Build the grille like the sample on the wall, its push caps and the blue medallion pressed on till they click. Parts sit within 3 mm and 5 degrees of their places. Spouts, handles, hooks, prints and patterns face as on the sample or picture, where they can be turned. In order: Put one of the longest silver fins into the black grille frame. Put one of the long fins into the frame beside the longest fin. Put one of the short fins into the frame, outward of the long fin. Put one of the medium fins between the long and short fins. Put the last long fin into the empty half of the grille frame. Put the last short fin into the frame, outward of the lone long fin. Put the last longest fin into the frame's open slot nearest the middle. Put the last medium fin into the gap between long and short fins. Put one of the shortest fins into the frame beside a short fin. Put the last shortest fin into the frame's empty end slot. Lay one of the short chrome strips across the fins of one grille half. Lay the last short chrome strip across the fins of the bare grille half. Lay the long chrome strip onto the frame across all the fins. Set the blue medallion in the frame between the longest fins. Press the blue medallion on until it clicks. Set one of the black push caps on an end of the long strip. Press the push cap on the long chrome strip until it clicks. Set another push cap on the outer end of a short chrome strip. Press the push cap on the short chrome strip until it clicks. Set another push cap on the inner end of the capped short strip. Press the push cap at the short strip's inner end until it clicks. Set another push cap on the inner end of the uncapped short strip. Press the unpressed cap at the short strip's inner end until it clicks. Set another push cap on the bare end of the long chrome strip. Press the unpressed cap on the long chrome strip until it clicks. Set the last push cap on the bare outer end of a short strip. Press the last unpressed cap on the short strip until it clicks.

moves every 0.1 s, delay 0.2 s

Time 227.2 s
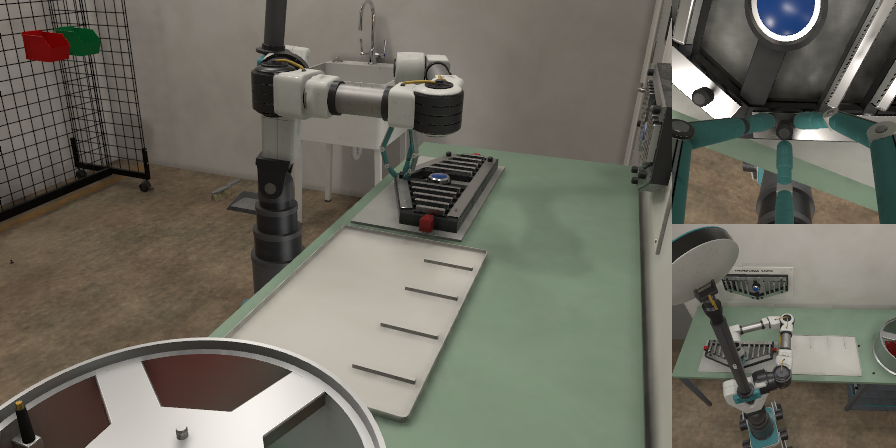C525 R544642648499600503449502414023t500482699i515509699m485509699e550574558

R498490501498500499500i501500500
R498483501496500499500t500502500i498498500m502498500
R498483502t500504500i496497500m504497500
hold
Rt500504500i496498500m504498500
R499497501t500504500i496498500m504498500
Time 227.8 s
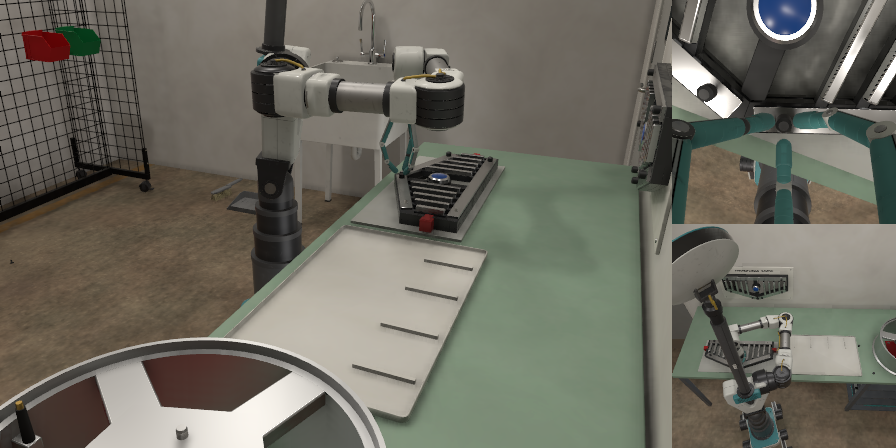C525 R544638648500600500449500414017t500485699i513507699m487507699e551571560

R499498501t500504500i496498500m504498500
Rt500504500i496498500m504498500
Rt500504500i496498500m504498500
Rt500504500i496498500m504498500
Rt500504500i496498500m504498500
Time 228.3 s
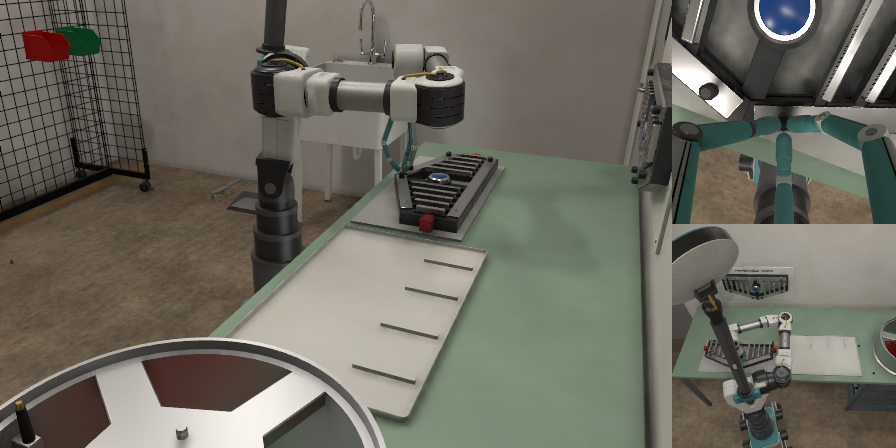C525 R544637648500600500449500414004t500491699i507504699m493504699e551571560

R499500501t500504500i496498500m504498500
R499505501t500504500i496498500
R499511501t500504499i494496498m506496498
R499516501t500505498i492495497m508495497
R500518501t500505498
R500518501t500508497i488493495m512493495
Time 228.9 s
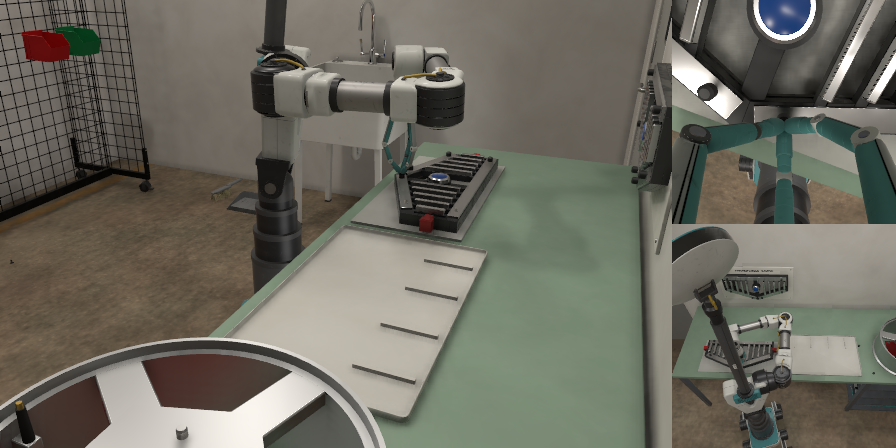C525 R544639648500600500449500414000t500494700i506503700m495503700e551571560

hold
hold
hold
R499505501
R499494501
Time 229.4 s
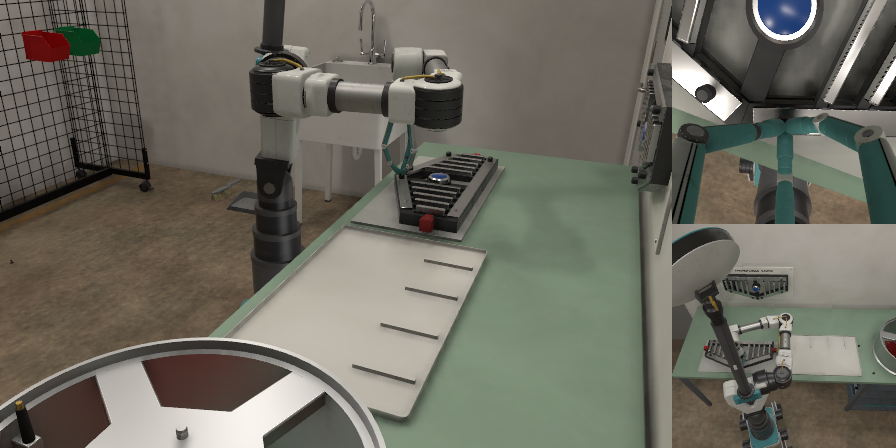C525 R544639648500600500449501414000t500495699i506504699m494504699e551572560

R499485500
R498476496500501500500
R494471477500504499500t500502499i495497497m505496497e485482473
R489473454500506499500t500493500i504502499m495502499
R485481432500508500500t500487501i511506500m489506500
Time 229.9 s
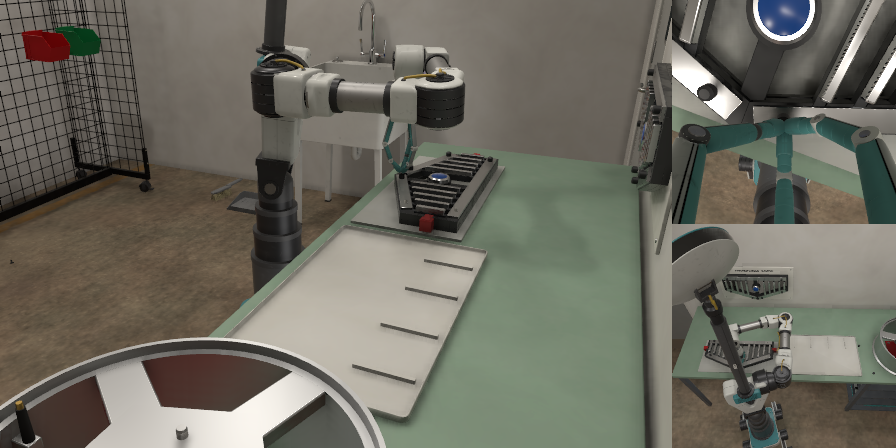C525 R544637648500600500449500414000t500495699i505503700m496503700e551571560

R482489418500509500500i511507500m489507500
R482495412500510500500
R483498410499511500500t500498500i503502500m497502500
R486498410499511501500e406506424
R488499409499510501500e397505433
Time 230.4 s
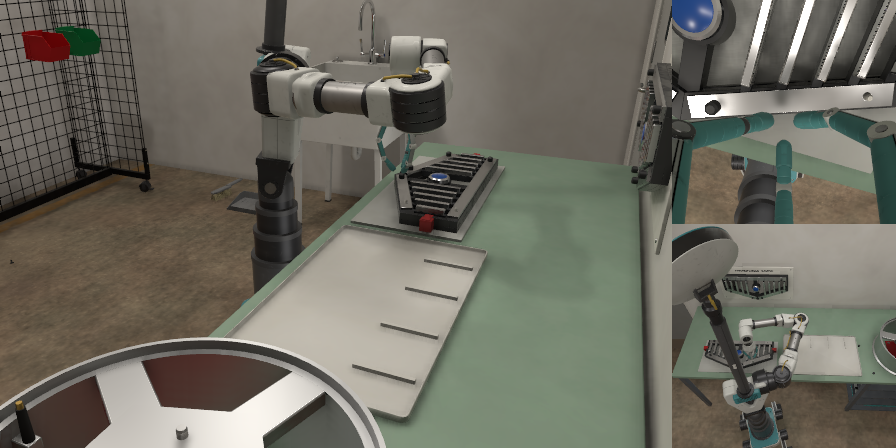C525 R540629620501600501439501421024t500482700i516509699m484509699e529569529

R487499409499510501500
R483499410499510500500
R478499411499511500500
R474499412499511500500
R474499411499511500500
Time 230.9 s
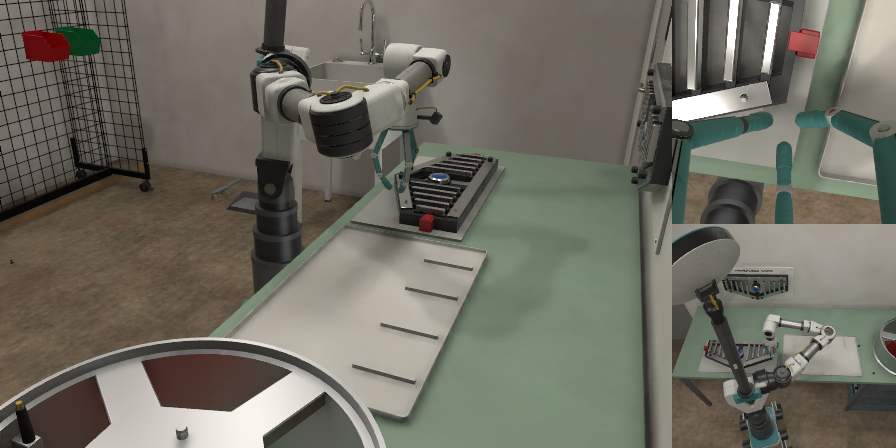C525 R535629585500600501429501430025t500482700i516510699m484510699e488571506

R475499411499510500500
R478499410499510500500
R479499410499510500500e419502511
R480498409499511500500e431504513
R480498409499511500500
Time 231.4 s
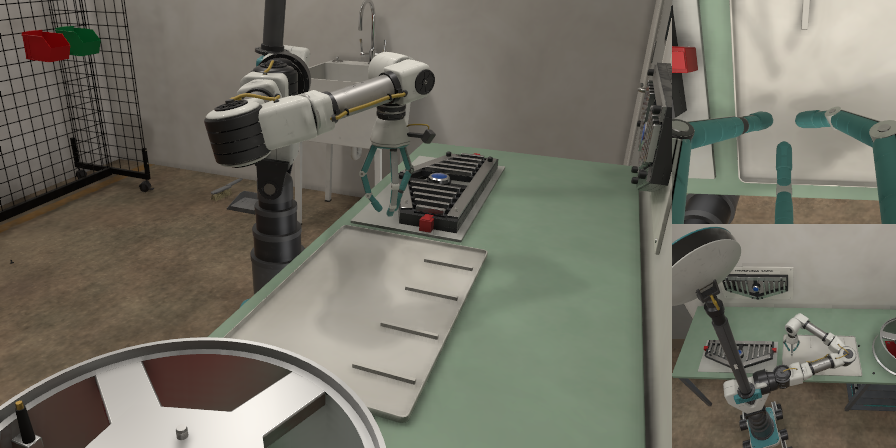C525 R526630550500600501420501440025t500481700i516510699m484510699e449571504

R481499409499511500500
R481499410499510500500
R481499410499510500500e475500509
R481499409498510500500e484501506
R480499409498510500500e493500503
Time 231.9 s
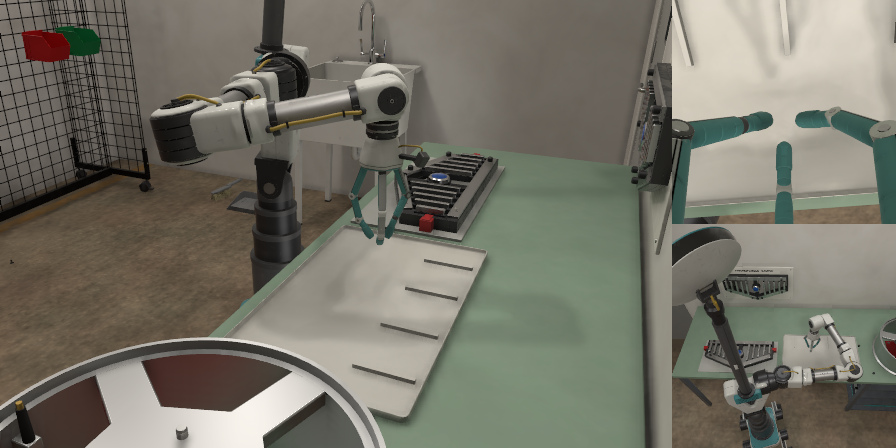C525 R520629515500600501412501452025t500481700i516510699m484510699e431572509

R480499409498511500500e500499500
R480499410499511500500e506499498
R481498410499511500500e514499495
R481498410499510500500e521499493
R481498410498510500500e528498491
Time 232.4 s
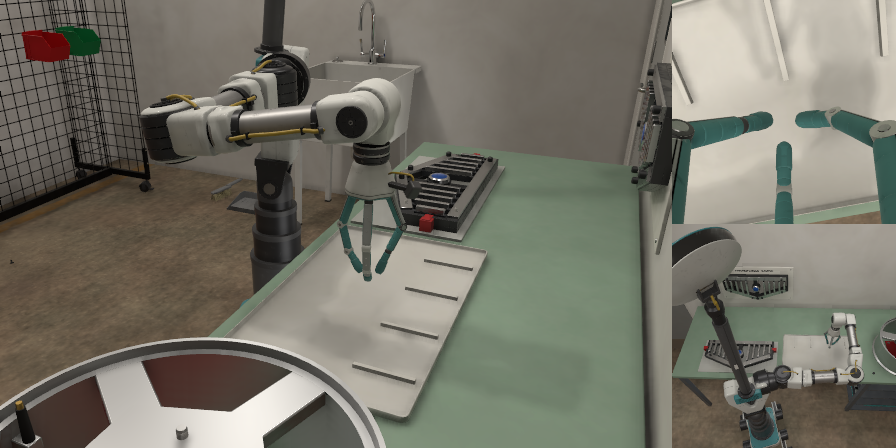C525 R513630479500600501406501465025t500481700i516510699m484510699e430572509

R481499410498510500500e539498488
R482500411498510500500
R483505417499510500500
R484511424498509500500
R487522439498508501500
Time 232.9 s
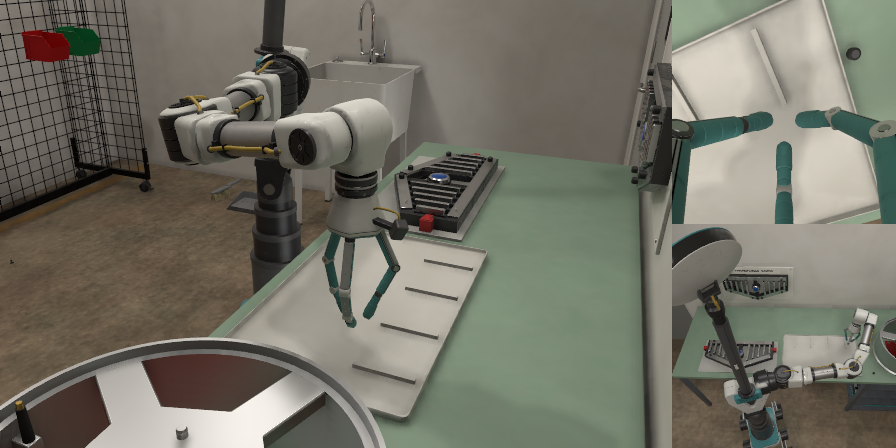C525 R506630444500600501402501478025t500482700i516510699m484510699e444571505

R491535457498507501500
R495540474498505501500
R497537487
R498525495
R498514500
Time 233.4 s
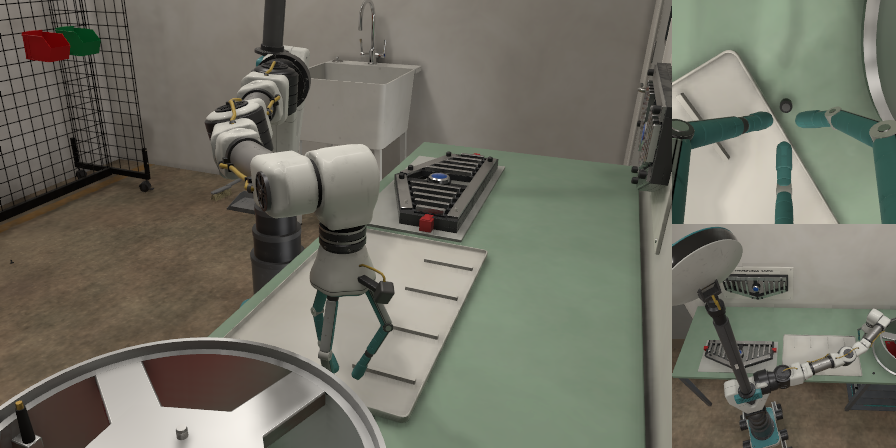C525 R503641423500600501401500487025t500481700i516510699m484510699e461572503

hold
hold
hold
hold
hold
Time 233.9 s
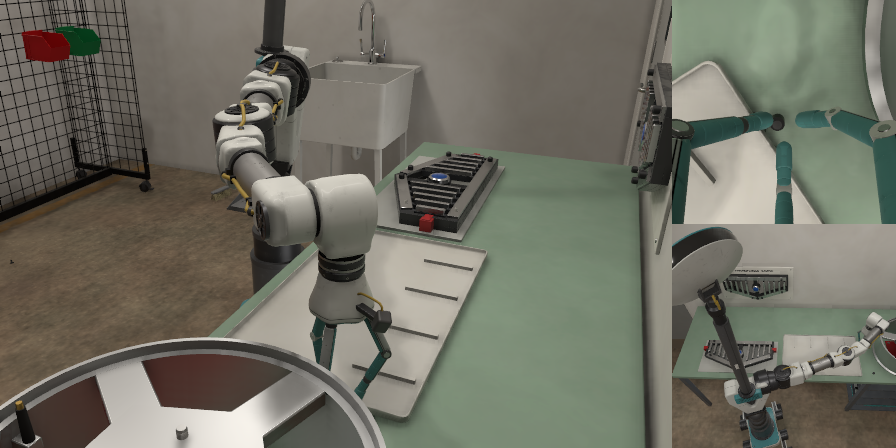C525 R502646422500600500401500488025t500481700i516510699m484510699e461573503

hold
R500497504
hold
R500497505
hold
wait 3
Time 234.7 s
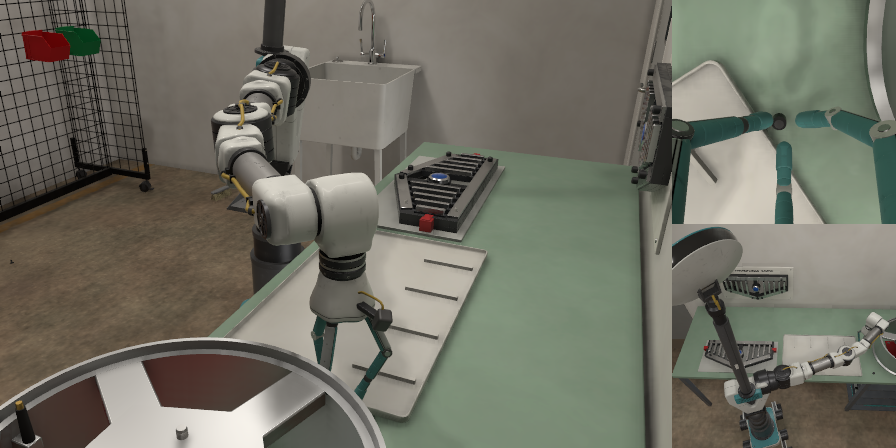C525 R502646422500600500401500488025t500481700i516510699m484510699e460573503

R498503502
R497508501
R497513501
R497516501
R498514502
R499511503t500502500i498499500m502499500
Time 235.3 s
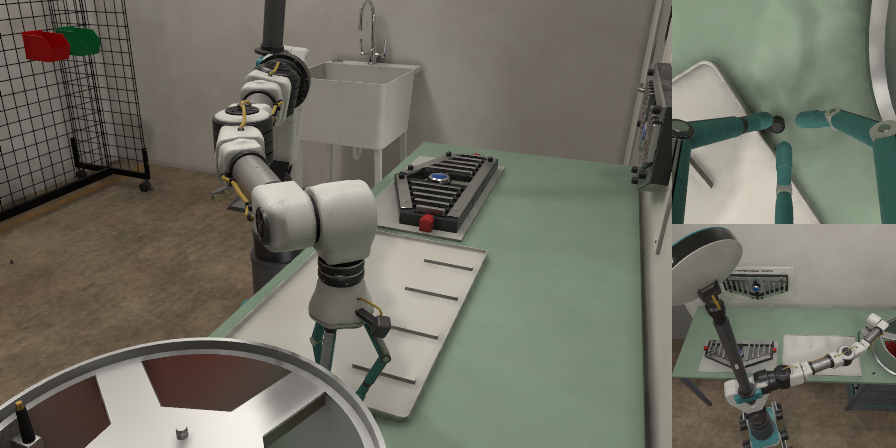C525 R502649422500600500401500488025t500481700i516510699m484510699e461573503

Rt500504499i496498499m504498499
R500502504t500509497i491495497m509494497
Rt500502500i499499500m501499500
Rt500498501i502501501m499500501
Rm498500501
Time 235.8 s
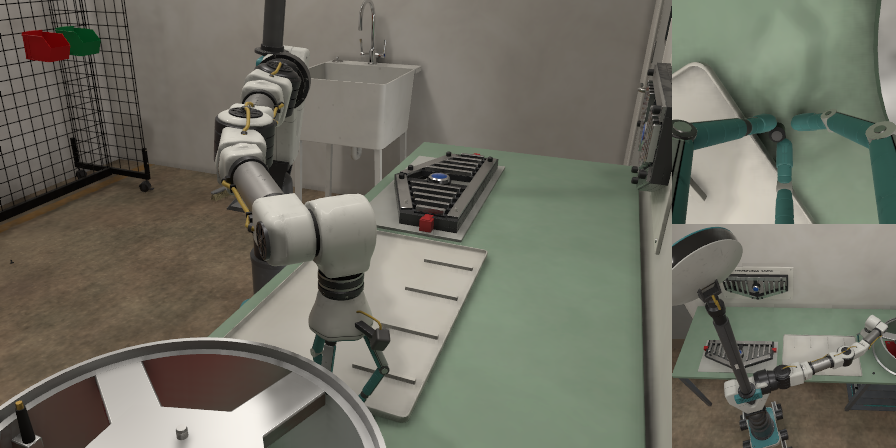C525 R502653422500600500401500488014t500486699i510506697m488508699e461574503

Rt500499500i499500501
Rt500501500i497498501
Ri496498500
Ri496497500
Rt500505498i495497498m505497498
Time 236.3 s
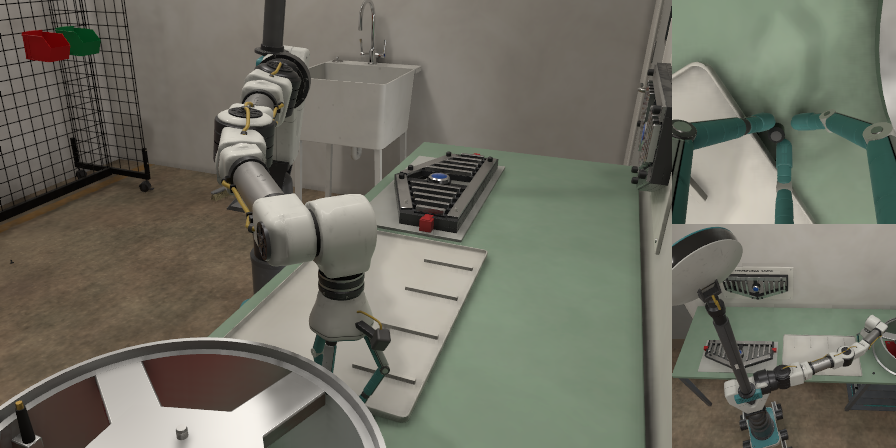C525 R502653422500600500401500488017t500484700i511506700m486508700e460574503

Rt500509497i491495496m511493496
R499497503t500509497i491495496m512493496
R498489502m509492497
R498477502t500506498i497498499m506492497
R500457504t500505499i499500500m504493498
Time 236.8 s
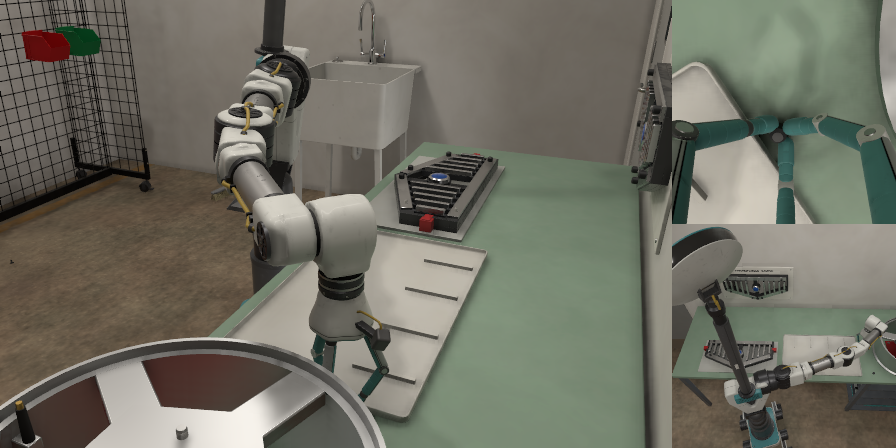C525 R502652422500600500401500488008t500487699i505503697m490509699e460574503

R502442510
R509441526
R515449543m504493498
R523464560
R528478573t500506498i498499499m505492498e464501505
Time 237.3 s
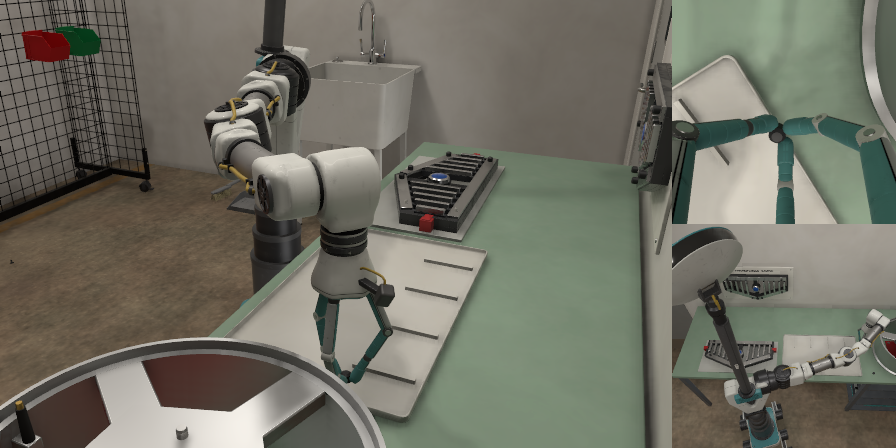C525 R504635427500600500401500488009t500487699i505503698m489508699e455571504

R533489582t500507498i497498498m506491497e468503506
R534495587i496497498m508491496e475505505
R536498589m508491496e485503503
R535499589t500508497i497498499e491503502
R536500589
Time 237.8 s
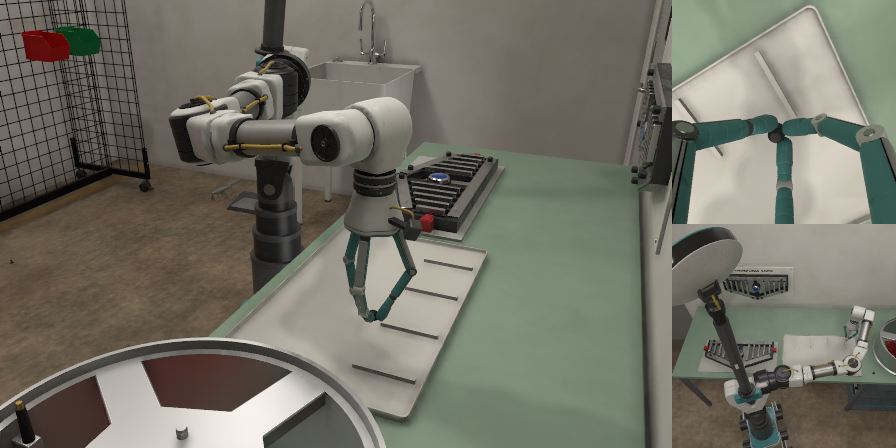C525 R516629456500600498401500488008t500487699i504502697m489507699e442571506

R536500589
R536499589
R536499589
R535499588t500506499i499500500m506491497
R535499588t500504499i501501501m504492498
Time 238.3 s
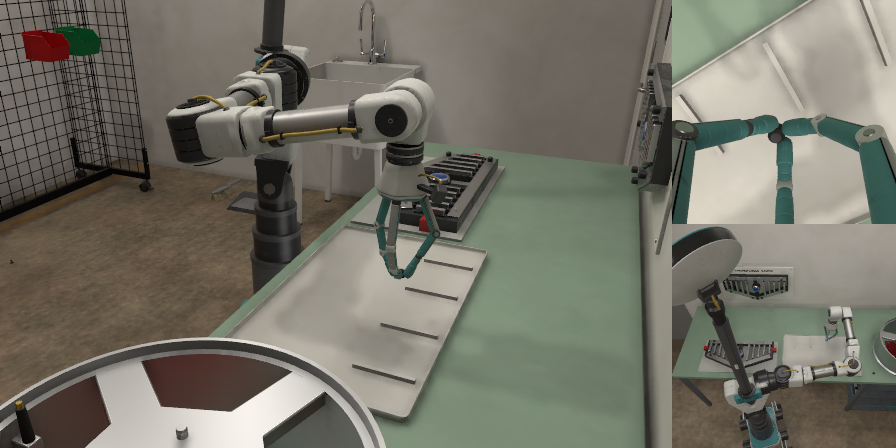C525 R530629490500600499401500488008t500487699i504502697m489507699e443571505

R535499587
R535499587t500506498
R535499587i498499499m506493497
R535499588
R535499588e565502501
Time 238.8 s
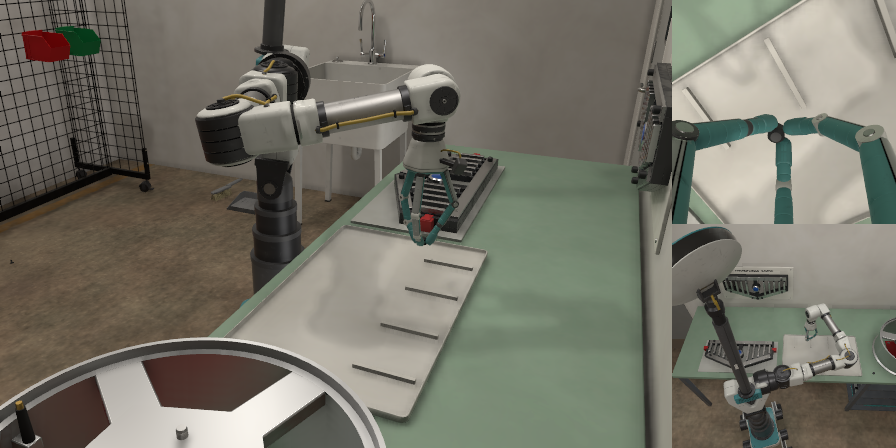C525 R543629519500600499401500488010t500486699i505503698m488507699e454571504

R535498587e570500506
R535498587
R535498587
R535500587
R535502586
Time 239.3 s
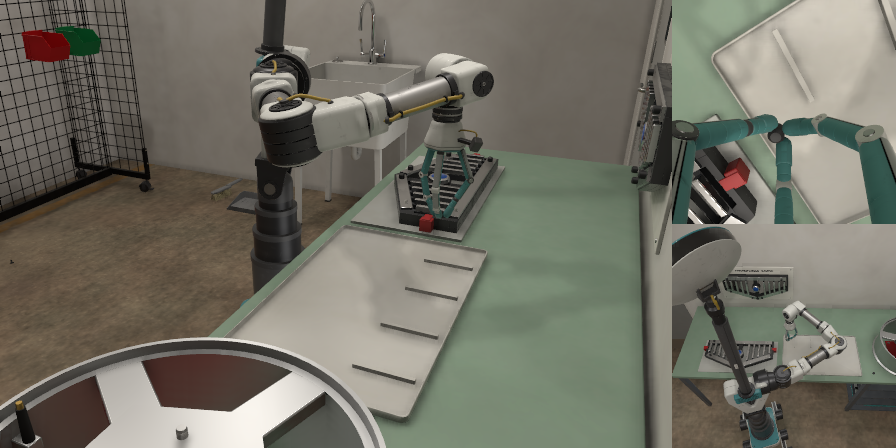C525 R558629556500600499401500488009t500487699i504503697m488507699e487572506

R532507579e570502530
R527514569e558504529
R519520551e540506522
R512522532
R505518516
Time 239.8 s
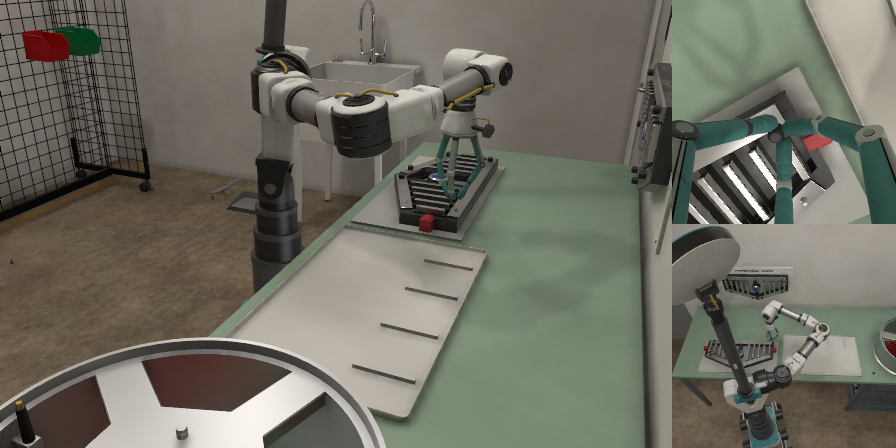C525 R570633585500600499401499488009t500487699i504503697m488507699e514572518

R501511507i500499500
hold
hold
hold
hold
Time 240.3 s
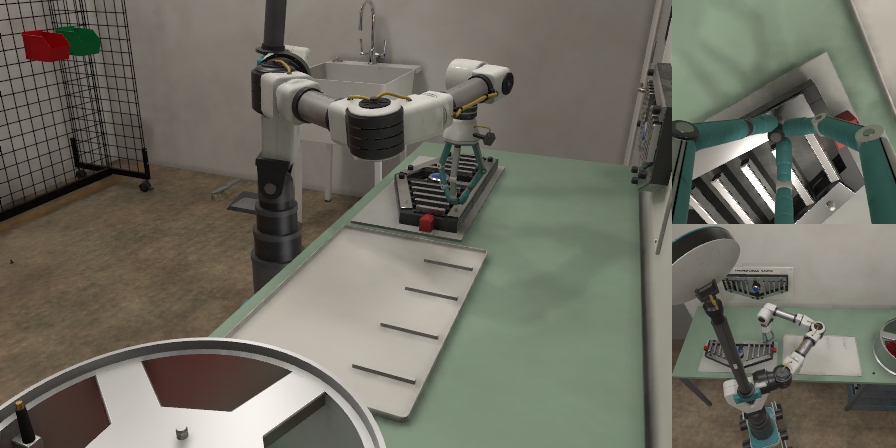C525 R571638589500600500401500488009t500487699i505503698m488507699e517574519

hold
hold
R499499500
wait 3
R499500500501500499500
R499502498505500499500
R499505495508501498500
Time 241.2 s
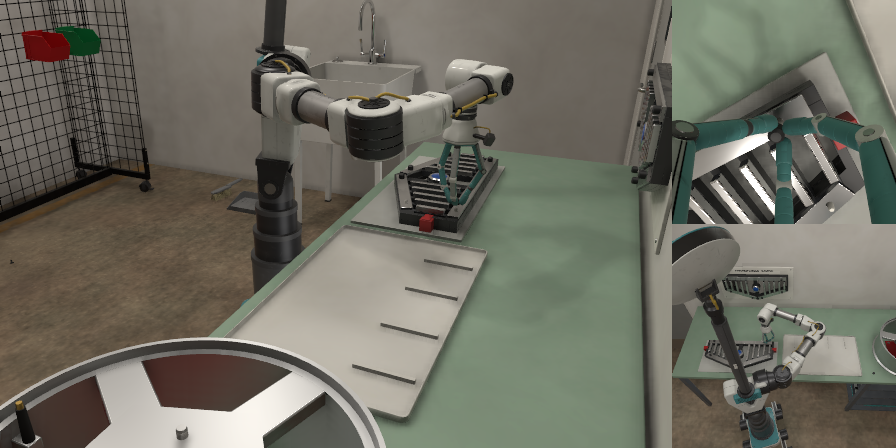C525 R571638588500600500401500488009t500487699i505503698m488507699e517574519

R499506496508501498500
R499506497
R499506500
R499506501t500504499i499500499m504495498
R499505501t500501500i499500500m501498500
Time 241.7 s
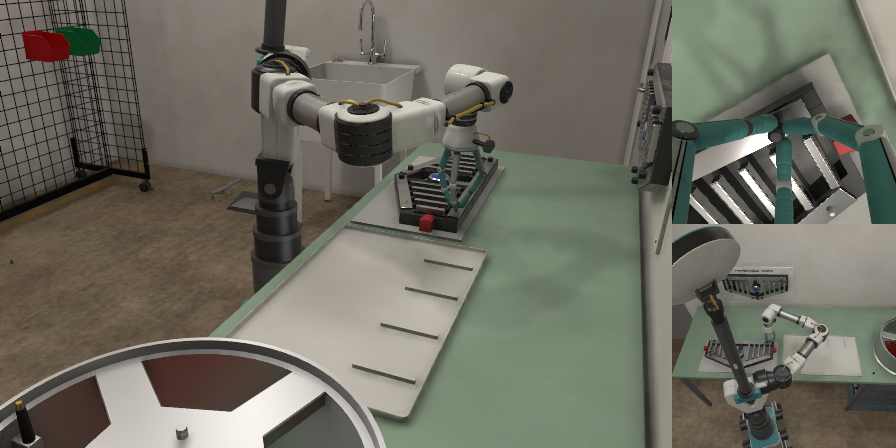C525 R571640587502600508401503489009t500487699i505503698m488507699e511576516

Rt500499500i501500500m499500500
Rt500499500i502501500m499500500
Rt500498500m499501500
Rt500497500i503502500m498501500
Rt500496500i503502501m497501500
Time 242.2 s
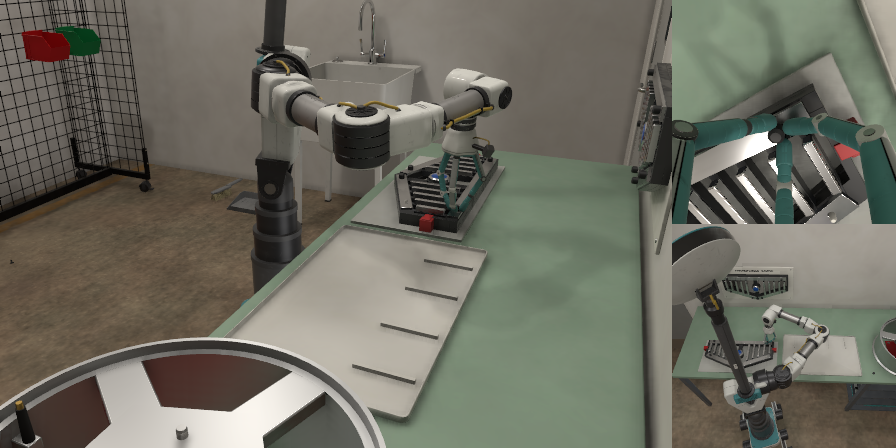C525 R571642587502600508401503489012t500485699i506503697m486508699e511577516

Rt500498500
Ri506504501m499500500
Ri507504501
R499497502499499500500
R501489506495499501500
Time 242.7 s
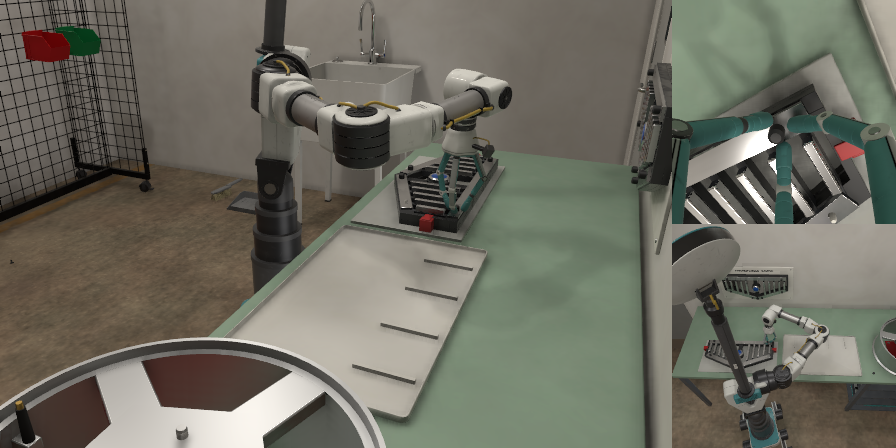C525 R571642587502600508401503489020t500482699i510506698m484509700e511577516

R502482510492500502500t500502500i499499501m503499500
R502482510492500502500t500505500i497498501m504498500
R501488507i496498500m504498500
Rt500505500i495497500m504497500
Rt500505500i495497500m504497500
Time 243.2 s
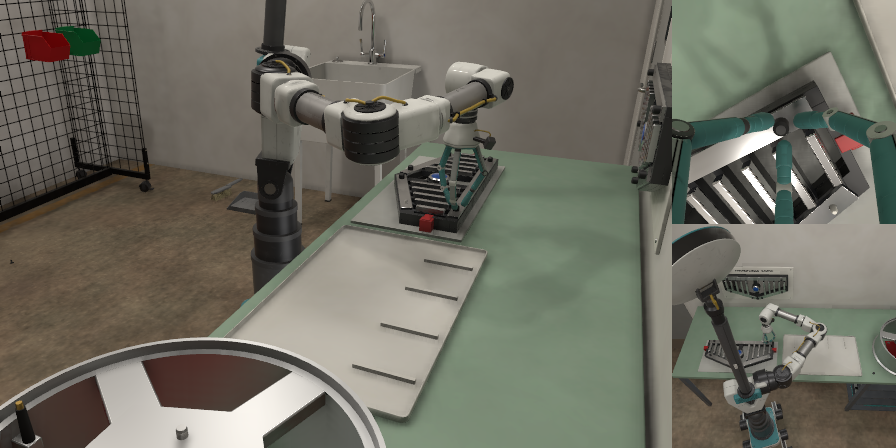C525 R572638589500600501401501489018t500485699i513508700m487508700e517575519

R499498501t500505500m504497500
Rt500505500i495497500m505498500
Rt500505500i495497500m505498500
Rt500505500i495497500m505498500
Rt500501500i499499500m501499500
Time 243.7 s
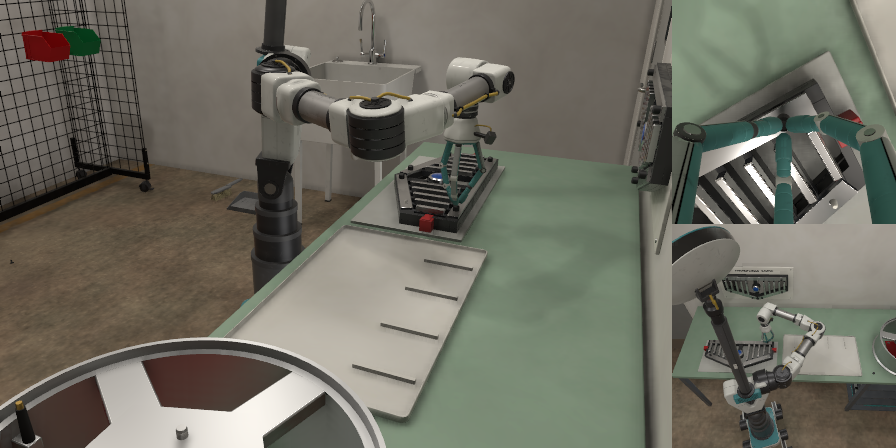C525 R572637589500600500401500489002t500493699i506504700m493504700e518574520

R499500501t500505498i493496497m507496497
R499505501t500506498i492495497
R499511501
R499516501
R499518501t500505498
R500518501
